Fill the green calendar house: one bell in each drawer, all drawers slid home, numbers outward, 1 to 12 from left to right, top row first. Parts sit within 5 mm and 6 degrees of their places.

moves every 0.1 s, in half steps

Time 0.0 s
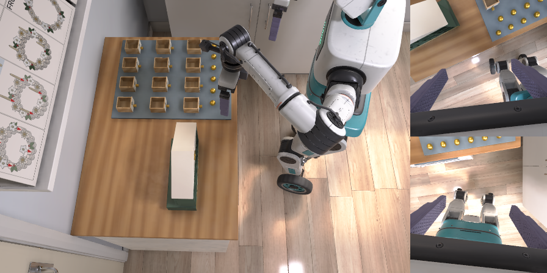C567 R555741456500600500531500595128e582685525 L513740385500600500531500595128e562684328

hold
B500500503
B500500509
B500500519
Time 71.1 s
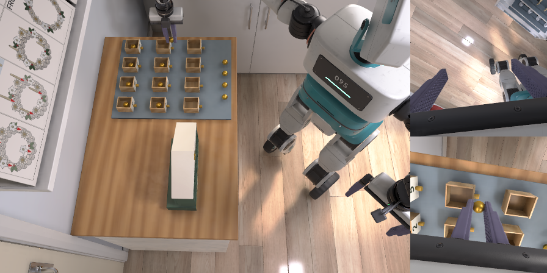C567 R451803489501600499600499498021e525733510 L605740293500600500435500576128e679684305

R431510508
R457512506
R480508504
hold
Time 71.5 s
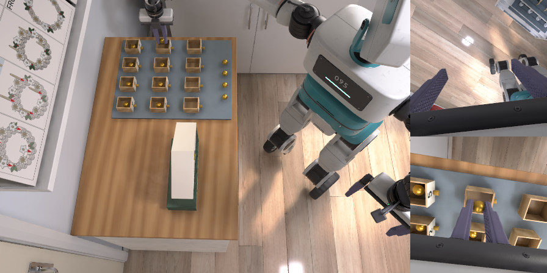C567 R443805490500600500600500498021e517734502 L605740293500600500435500576128e678684305

hold
R499500502
hold
R500504500
R500516500
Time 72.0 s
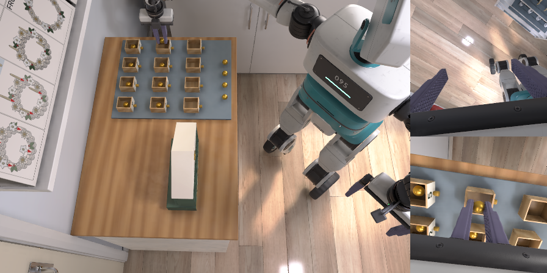C567 R443806490500600500600500498021e518734502 L605740293500600500435500576128e678684305

R500530500
R500540500
R500542500
R501534498
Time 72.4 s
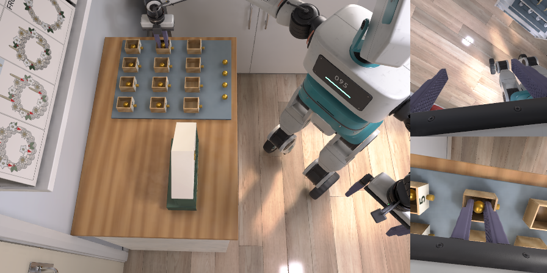C567 R443814490500600500600500498021e517735501 L605740293500600500435500576128e678684305

R500526500500500500510
R502514501500500500506
hold
hold
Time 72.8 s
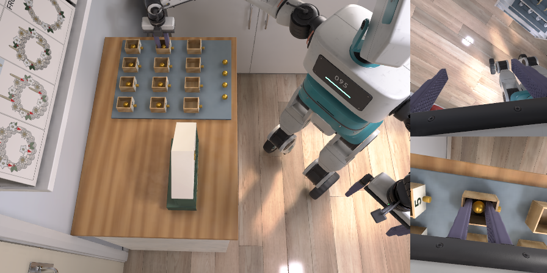C567 R443817490500600500600500498027e517735501 L605740293500600500435500576128e678684305

hold
hold
R500480500
R500458500
R504440495
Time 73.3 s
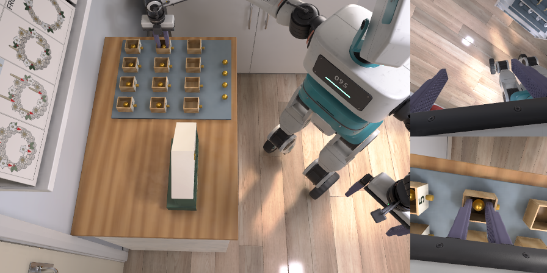C567 R443814490500600500600500498027e517735502 L605740293500600500435500576128e678684305

R510434488
R530452471
R552478453500502500513
R567496439
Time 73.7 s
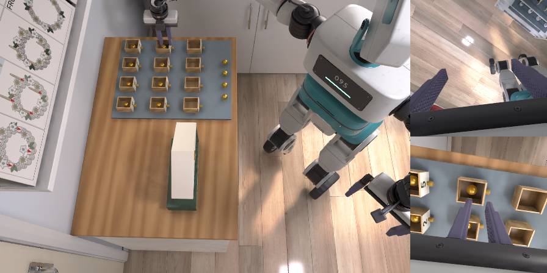C567 R450802484499600500600501497027e522733507 L605740293500600500435500576128e678684305

R573502430
R574504426
R576504427
R578504427
